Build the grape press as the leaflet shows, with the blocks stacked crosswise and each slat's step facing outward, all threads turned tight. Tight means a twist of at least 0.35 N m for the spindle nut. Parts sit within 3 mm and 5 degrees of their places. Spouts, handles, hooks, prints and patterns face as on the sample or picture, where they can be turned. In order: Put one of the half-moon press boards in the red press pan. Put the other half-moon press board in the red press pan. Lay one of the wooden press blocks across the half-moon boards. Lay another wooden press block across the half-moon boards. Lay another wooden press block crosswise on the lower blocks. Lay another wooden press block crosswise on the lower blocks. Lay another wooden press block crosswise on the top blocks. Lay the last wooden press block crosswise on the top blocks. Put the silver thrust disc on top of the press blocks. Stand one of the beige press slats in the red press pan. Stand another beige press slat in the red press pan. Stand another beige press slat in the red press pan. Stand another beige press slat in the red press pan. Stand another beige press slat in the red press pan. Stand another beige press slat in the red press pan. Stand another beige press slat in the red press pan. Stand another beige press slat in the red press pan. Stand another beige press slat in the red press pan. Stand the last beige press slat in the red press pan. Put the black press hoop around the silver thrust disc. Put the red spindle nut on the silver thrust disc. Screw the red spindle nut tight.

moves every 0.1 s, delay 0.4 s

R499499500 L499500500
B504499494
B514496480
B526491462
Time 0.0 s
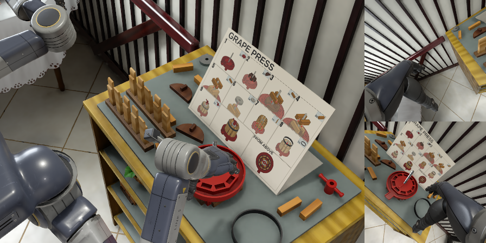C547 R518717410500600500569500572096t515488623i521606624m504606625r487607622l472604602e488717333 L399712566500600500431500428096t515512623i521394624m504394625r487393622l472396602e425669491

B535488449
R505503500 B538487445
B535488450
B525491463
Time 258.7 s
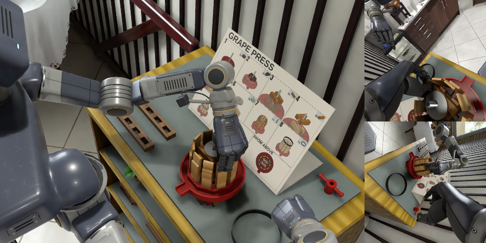C547 R567719381546582533442500582029t515516625i515577625m506543574r490541566l479539560e494695316 L531737436500600496477504597002t517461624i525443625m509444625r490457556l478458550e460718477

R502522514494514511500e511496508 L499484500t499507500i500493500m500493500r500501502l500501501
R502521513495514511500e512495509 L499479496499498500500t499515500i500486500m499486500r500502504l500501503
R502520512496514511500e512498510 L500481491499493501500t498518500i499485500m499484500r500503505l501502506
R502520512496514511500e512501511 L501486487500487502500m498488500r500501506l500500504
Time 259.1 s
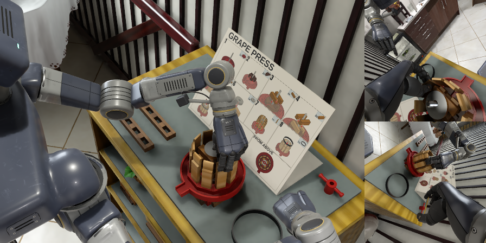C547 R569727386539590520455500590029t515516625i515577625m506543574r490541566l479539560e498695319 L531736436500600497477503597008t517464625i525440625m510441625r490457556l478458550e460718477

R503520512497513512500e512501512 L501492487499483503500i499495500m497494501r500501504l500500502
R503520511498513512500e513501513 L501496488499482503500r500500504l500500502
R503520511498514512500 L500496489498482503500m499500500r500500502
R503521511499514512500 L500496489498481503500r500500502
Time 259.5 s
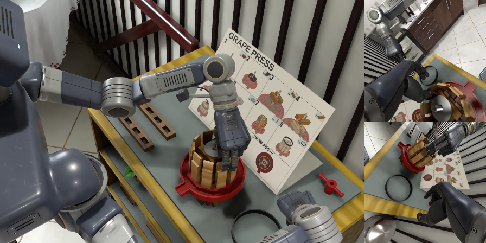C547 R570737391526596506475500597029t515516625i515577625m506543574r490541566l479539560e502693323 L531728433499600496467503594042t515481625i524424625m509424625r490460562l478460556e461715475

R503522511499513512500 L500497489498481503500l500500502
R503523511500513512500 L500498489498482503500
R503524511501514512500 L500498490498482502500e497508489
R503524510501512510500 L500498491497481502500l501501501
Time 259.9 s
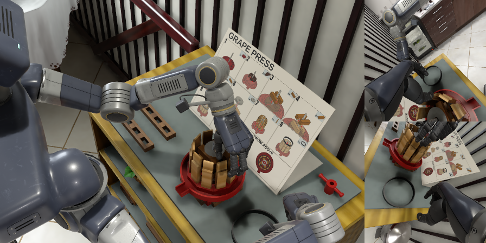C547 R571747396507600501496500600029t515516625i515577625m506543574r490541566l479539560e507695328 L532727428495600493442503581046t515484624i524423625m507423625r490460565l478460557e460719473

R501522507501508506500e507508511 L500498490497481502500
R500516504500504503500e504507508 L500499490497481502500
Re503503505 L500499490497482502500
R498500501 L500500491497482502500
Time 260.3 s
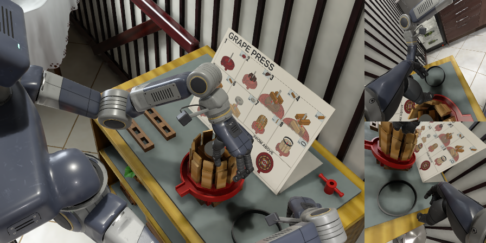C547 R573758400489599502515500599029t515516625i515577625m506543574r490541566l479539560e511700334 L533726423494599488421503562046t515484624i524423625m507423625r490460566l478460559e459722469

L499501491497481501500
L499503491497481501500
L499504492497482501500
L499505493497482501500
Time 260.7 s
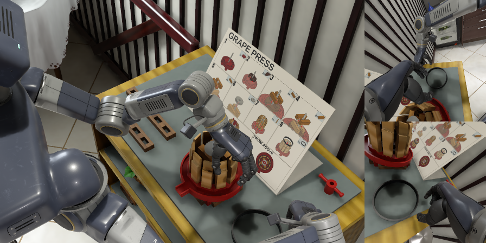C547 R573762401486599502519501598029t515516625i515577625m506543574r490541566l479539560e512701336 L534726418495598482407502537046t515484624i524423625m507423625r490460566l479461560e458724466

L499506493496481500500
L499507494496481500500
L498507495497481500500
L498508496497482499500
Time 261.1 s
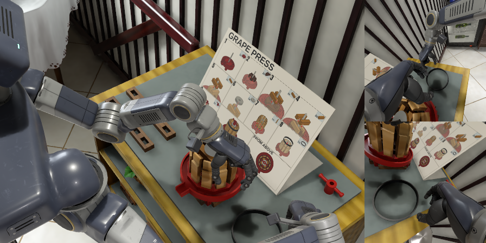C547 R573762401487599502519500598029t515516625i515577625m506543574r490541566l479539560e512701335 L534728414499597476401502510046t515484624i524423625m507423625r490460566l479461560e456727462

L498509496496482499500
L498509496496481499500
L498509496497481499500
L498510497497481499500
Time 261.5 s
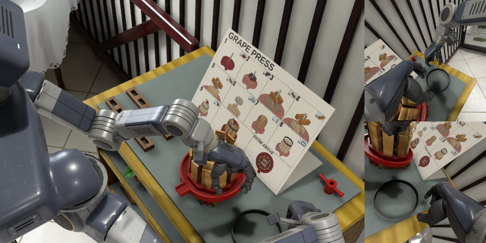C547 R573762401487599502519500598029t515516625i515577625m506543574r490541566l479539560e512701335 L534731412506596472401502485046t515484624i524423625m507423625r490460566l479461560e454729459

L498509498497482499500
L498509498497482498500
L498510499497481498500
L497511498497481498500
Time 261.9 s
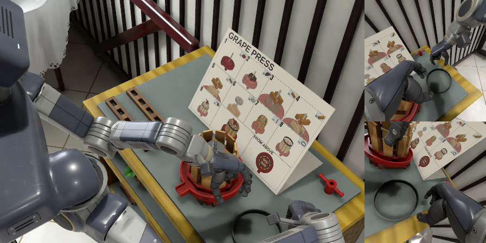C547 R573762401487599502519500598029t515516625i515577625m506543574r490541566l479539560e512701336 L535735410515594470409501458046t515484624i524423625m507423625r490460566l479461560e451732455

L497511499497481498500
L497510499498482497500
L498510499498482497500
L498511499498481497500
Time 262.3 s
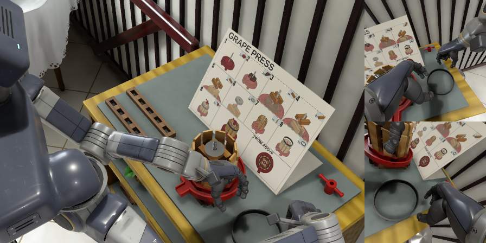C547 R573762401487599502519500598029t515516625i515577625m506543574r490541566l479539560e512701336 L535740409527592472427501431046t515484624i524423625m507423625r490460566l479461560e449734450

L497511499498481497500
L497512499498482497500
L498512499499481497500
L498513499499483497500
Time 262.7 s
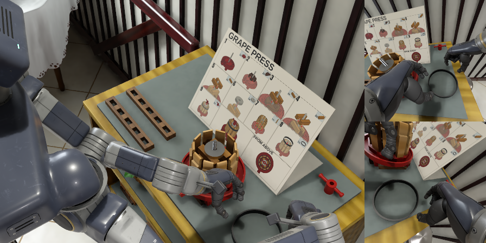C547 R573762401487599502519500598029t515516625i515577625m506543574r490541566l479539560e512701336 L535744409537590477446501416046t515484624i524423625m507423625r490460566l479461560e448733446

L498515499499488497500
L498512500499492498500
L498506501
hold
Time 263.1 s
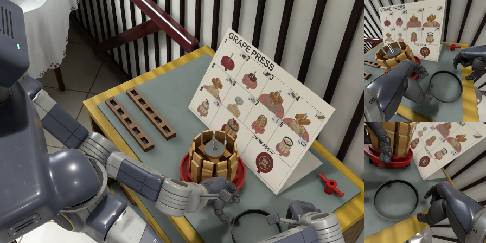C547 R573762401487599502519500598029t515516625i515577625m506543574r490541566l479539560e512701336 L535751409547587488474500403046t515484624i524423625m507423625r490460566l479461560e448730439

hold
hold
Li500499500
Lt500505501i498492502m499510495
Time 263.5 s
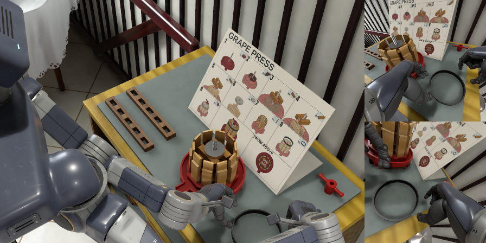C547 R573762401487599502519500598029t515516625i515577625m506543574r490541566l479539560e512701336 L535754409549587491481500402046t515484624i524423625m507423625r490460566l479461560e447730437

Lt500515501i495482501m498522482
Lt500523500i493477499m499530464
Lt500522498i494481497m501522461
Li496490497m501509471
Lm501502486
hold
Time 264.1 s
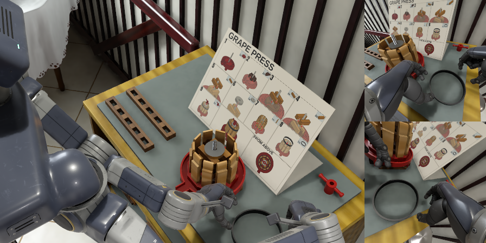C547 R573762401487599502519500598029t515516625i515577625m506543574r490541566l479539560e512701336 L535754409549587490481500402054t515494626i521409627m505441612r490460566l479461560e447730437

Lm500500498
hold
hold
hold
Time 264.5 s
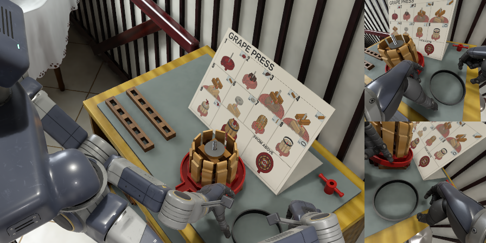C547 R573762401487599502519500598029t515516625i515577625m506543574r490541566l479539560e512701336 L535754409549587490481500402071t515512623i515394624m506457576r490460566l479461560e447730437

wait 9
R499500501 L499501500t500489501i500512502
R499502501 L499504500t500484501i500518502
R499503500 L498506501t500486501i500515501
R498503500 L498507501t500488500i500511500
R498504500 L499508501t500487500i500511500
R498505500 L499509500t500495500i500503500
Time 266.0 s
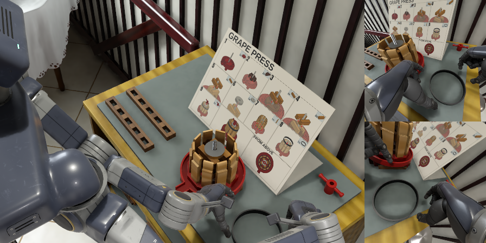C547 R573763402487599502519500598029t515516625i515577625m506543574r490541566l479539560e512702336 L535755409549587490481500402056t515502624i515406626m506456575r490460566l479461560e447730437

R499505501 L499510500t501487499i501512499m500500498r500500498l500500498
R499505501 L499509500t500497500i500504500m500500499r499500500l500500499
R498505501 L499509501t500497500r500500501l500500501
R498505500 L498509501i499498500m500500501r500500501l500500501
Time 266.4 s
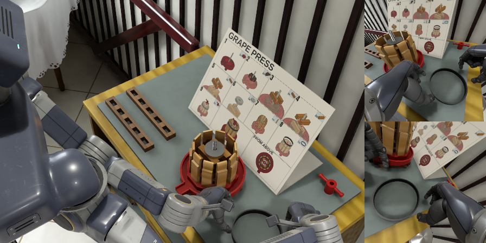C547 R573765402487599502519500598029t515516625i515577625m506543574r490541566l479539560e512703336 L535759409549587491481500402035t515488625i515419626m506456575r490460566l479461560e447731438

R498505500 L498510501
R499504501 L499510500
R499504501 L499509500
R499503500 L499507500
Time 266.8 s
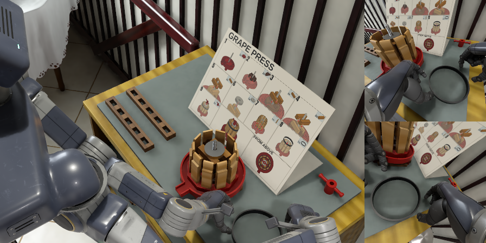C547 R573767402486599502519501598029t515516625i515577625m506543574r490541566l479539560e512704337 L535764409549587490481500402028t515483624i515423626m506456574r490460566l479461560e446732438

R498503500 L499507501
R498503500 L499507501
R498503500 L498506501
R499502500 L498504500
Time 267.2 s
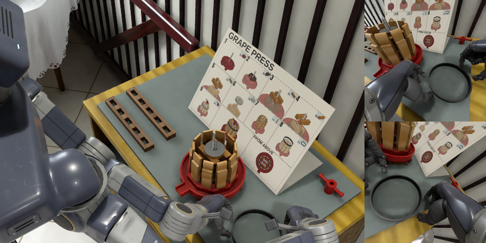C547 R573770402487599502519500598029t515516625i515577625m506543574r490541566l479539560e512706337 L535768409549587490481500402028t515483624i515423625m506456574r490460566l479461560e445732438

R499501501 L499504500
R498501501 L500503500
R494500501 L502501500
R491499501 L505500500
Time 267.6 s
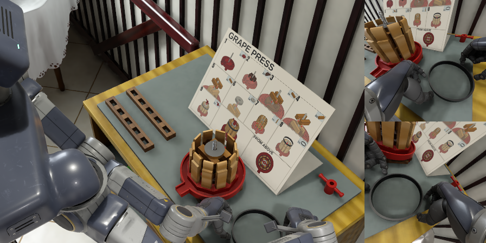C547 R573771402487599502519500598029t515516625i515577625m506543574r490541566l479539560e512707338 L535771409549587490481500402028t515483624i515423625m506456574r490460566l479461560e445733438

R490499501 L507500499
R491498502 L506498499t500501500
R493489501e500493496 L504490500
R495478501501500501500t503500500e500487494 L503478500500501499500
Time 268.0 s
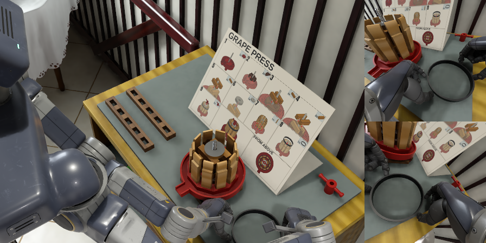C547 R571772402487599502519500598029t515516625i515577625m506543574r490541566l479539560e511707337 L537772409549587490481500402028t515483624i515423625m506456574r490460566l479461560e446731437

R494465501501502501500t504500500i502498500e499482491 L501463501500503499500t505500500
R492456501500503501500e497478489 L499454503500504499500i502501500
R489452503500504501500t505500500i502498500e498476490 L497450507500505498500t506500501
R487452507500505501500e496476490 L495450511500506498500t507500501i502501501
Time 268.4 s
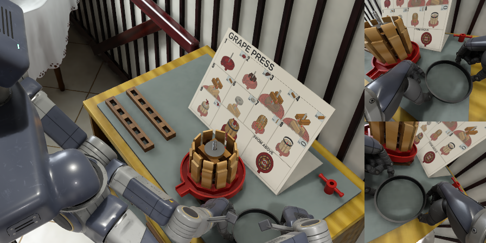C547 R570767402487599503520500598029t512517624i514578625m506543574r490541566l479539560e510704334 L538768409548587490481500402029t511484624i514423625m506456574r490460566l479461560e447729436

R484454512500505501500t506500500i502498500e498475493 L493453517500506499500
R482456518500505501500i503498500e498474495 L491455522500506499500t507499500e506501517
R478460523501505501500t507501500i503497500e499476497 L487459527500507499500t508499500i502501500
R475464528501505501500e499476499 L485462531500507499500
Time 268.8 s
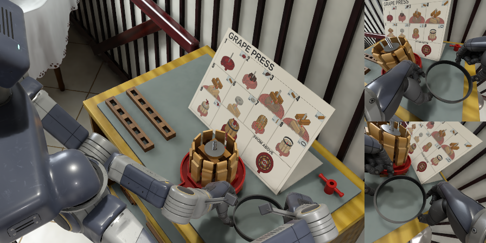C547 R568749403488599503527500596030t512516624i514578625m506543574r490541566l479539560e509694329 L536749411548587487474500403030t512484624i514423625m506456574r490460566l479461560e448730440

R472469531500505501500t507501500e502476504 L482468534500506499500t508499500
R471472534500505501500t507501500e503477506 L481471537500506499500t509499500
R470477537501505501500e505478510 L480476539500505499500t509498500
R470481539501504501500t507501500e507478513 L480480539500505499500
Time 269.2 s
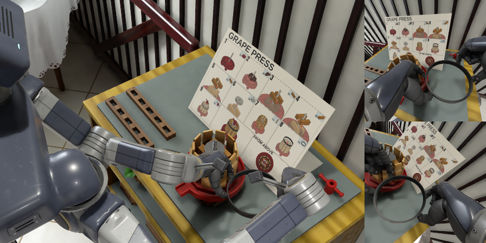C547 R562732411488599505535500594030t513516624i515578625m506543574r490541566l479539560e508683327 L531732423546587483465500406030t513484624i515423626m506456574r490460566l479461560e449732449

R469490540e511489517 L478489539t509498500
R469497540500501501500t508502500i502497500e514500519 L479496537500502499500i502501500
R473505535e514504519 L482505531
R477511529e511502515 L485512524t510498501
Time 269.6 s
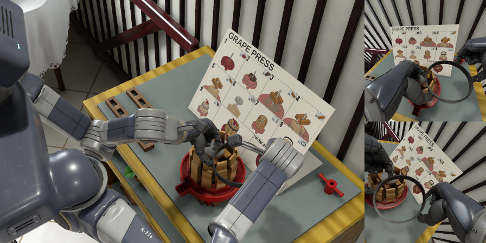C547 R552722425489599505543500590030t514516624i515577625m506543574r490541566l479539560e509673331 L522723439544587479458500409030t514484624i515423626m506456574r490460566l479461560e448737458

R480514522e509503513 L489514516
R484513515501499501500i502496500e506502509 L493512510t510497500
R488507509e504502507 L497506504
Rt508502500 L500501500
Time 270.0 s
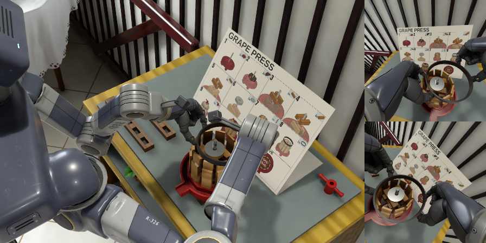C547 R544724439489599505544500590030t514516624i515577625m506543574r490541566l479539560e514673338 L514725454544587478456500410030t514484624i515423626m506456574r490460566l479461560e441743465

Li501502500
Lt511497500
R492499504t508503501
R491501505 L500500499
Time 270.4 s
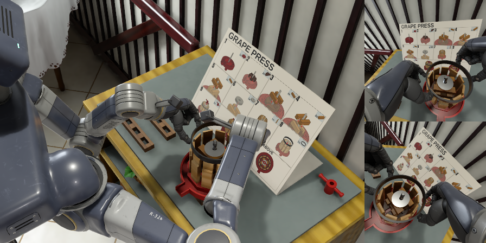C547 R542728442489599505544500590030t514516624i515577625m506543574r490541566l479539560e516673340 L512728457544587478456500410029t514484624i516422626m506456574r490460566l479461560e437747467

R490503505501499502500 L499502499i500502500
R491504504t509503500 L500503499
R492505503 L501504499
R492507503i502495500 L501506498t512496500
R492508503 L501507498
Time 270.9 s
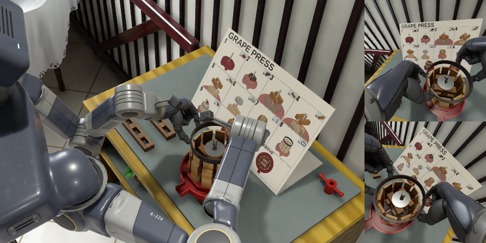C547 R541729442488599506544500590029t514516625i515578625m506543574r490541566l479539560e516674340 L511729457544587479456500410029t514484624i515423625m506456574r490460566l479461560e436747467

R493508504 L501508498i501502499
R493509504t509503499 L501509499
R492510503 L502509499
R492509503 L502508498t512496499i501502500
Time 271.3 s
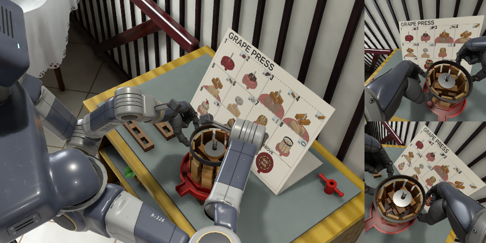C547 R541733442488599506544500590029t514517625i515578626m506543574r490541566l479539560e516676340 L511732457544587479456500410029t514484624i515423626m506456574r490460566l479461560e434749467

R492507503e502500504 L501506498
R493505503e502500504 L502504498
Ri502494499 L502502499
Lt504495500i501504500
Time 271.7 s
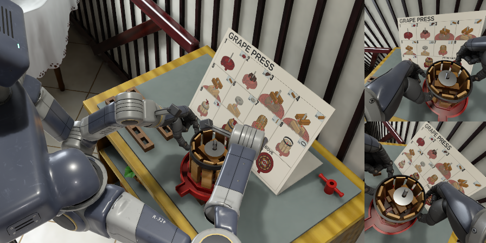C547 R541737442488599506544500590029t515517624i515578626m506543574r490541566l479539560e517678340 L511737457544587478456500410029t514484624i515423625m506456574r490460566l479461560e430751468

Rt510503499 Lt502490499i501509499m500500497r500499498l500500498
Rt509503500 Lt502484498i502515498r500500497l501500497
Ri501495500 Lm500500497r500500497
R493499504 L501499498t504489499i502512499m500500497r500500497l501499497
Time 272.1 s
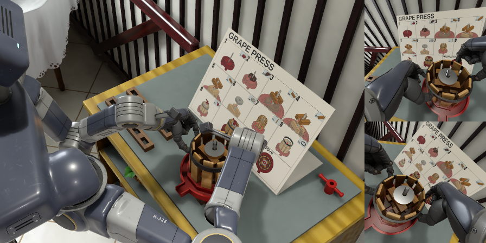C547 R541738442488599506544500590029t515516624i515577625m506543574r490541566l479539560e517678340 L511739457544587479456500410029t515484624i515423625m506456574r490460566l479461560e429752468

Rt508501500i501500500 Lt504494500i501507500m500500497r500500497
R495499503i501501500 Lt504496500i501505500m500500497r500500497l500500498
R498499501t507501500i501502500 Lt505497500i502504500m500500497r500499498l500499498
R502499500t507500500 Lt505498500i502503499m500500499l500499499
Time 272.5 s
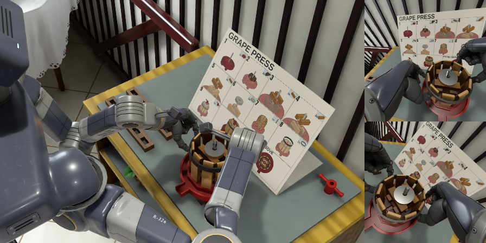C547 R541739442488599506544500590030t516515624i515576625m506543574r490541566l479539560e517678340 L511738457544587479457500410026t511481624i514424625m506456570r490460563l479461556e429752468

R504497499t506500500i501502500 Lm500500501r500499501l500500501
R504490498t505500500i501503500 Lt504499501i501502500m500500502l500501502
R503481498t503500500i499502500 Lm500500503r500500502l500501502
R501469499t501500500i499502500e498485500 L499499499500500500500t502500500r500500502l500500502
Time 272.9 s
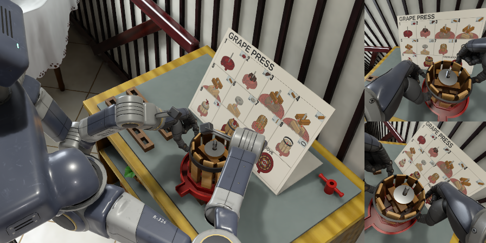C547 R542739442487599506543500590031t518514625i516577625m506543574r490541566l479539560e517679340 L511738457544587479457500410027t511482624i514423625m506456567r490459560l479459554e429752468

R497462501t497500500i499501500e498482501 Lm500500502
R493461503t495499500e500492502 Lm500500502r500500502l501500502
R490466504t495499500e501496503
R490477504e502499504 Li500499500r500501501
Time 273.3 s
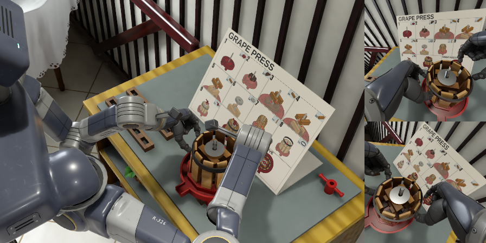C547 R544731441487599507543500590033t521514625i515580625m506543574r490541566l479539560e516676340 L512738456544587478456500410026t514482625i515425625m506456570r490459562l478460556e429752468

R491487504e502501503 Lm500500501
R494495503e502502503
R497498501e501500502 Lr500500501
Re501502501
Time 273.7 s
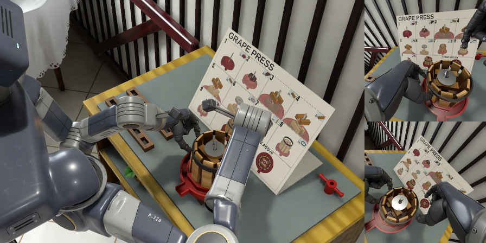C547 R541717442487599506543500590034t516513625i515580625m506543574r490541566l479539560e516673340 L512738457544587478456500410026t515482624i515425625m506456572r490459564l479460558e429751467

hold
hold
hold
Rt499497500i501504501m500500504
